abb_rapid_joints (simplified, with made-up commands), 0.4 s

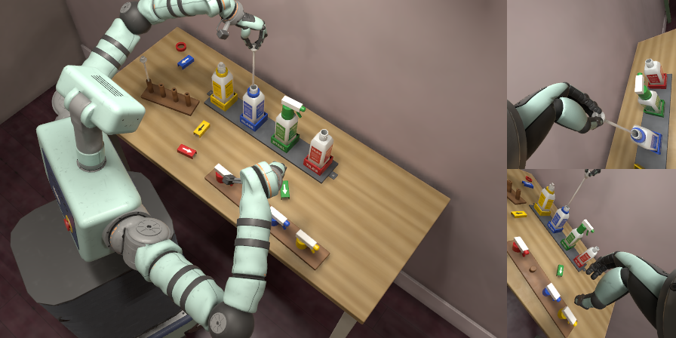R joints 78 101 -31 124 133 -87 48, 429 -258 307, 0 0 -100, 87 50 0, 40, tips 12 13 105, 20 65 106, 6 66 105. L joints 109 55 -52 83 112 -107 71, 607 128 368, 4 -1 -100, -96 26 -4, 5, tips 12 -29 104, 20 -45 106, 5 -48 105. Torso joints 179. Base. Camera 75 -755 1385, 27 45 -85, 86 -51 0
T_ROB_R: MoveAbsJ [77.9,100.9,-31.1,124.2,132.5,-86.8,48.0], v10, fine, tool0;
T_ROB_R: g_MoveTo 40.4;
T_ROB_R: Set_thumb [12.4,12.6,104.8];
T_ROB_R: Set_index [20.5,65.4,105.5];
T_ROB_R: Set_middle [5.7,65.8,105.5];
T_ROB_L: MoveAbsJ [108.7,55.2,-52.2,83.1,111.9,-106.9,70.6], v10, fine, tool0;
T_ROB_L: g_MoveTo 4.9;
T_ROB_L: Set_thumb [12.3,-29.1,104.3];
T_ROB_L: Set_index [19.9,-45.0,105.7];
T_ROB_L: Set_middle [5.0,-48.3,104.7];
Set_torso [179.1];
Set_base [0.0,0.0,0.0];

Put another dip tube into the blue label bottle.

T_ROB_R: g_MoveTo 40.5;
T_ROB_R: Set_thumb [12.5,12.4,104.8];
T_ROB_R: Set_index [20.4,65.4,105.5];
T_ROB_R: Set_middle [5.7,65.9,105.5];
T_ROB_L: MoveAbsJ [107.8,55.0,-52.2,83.6,110.8,-106.0,70.6], v10, fine, tool0;
T_ROB_L: g_MoveTo 0.0;
T_ROB_L: Set_thumb [13.5,-38.5,101.2];
T_ROB_L: Set_index [18.7,-39.9,103.9];
T_ROB_L: Set_middle [5.2,-44.6,103.1];
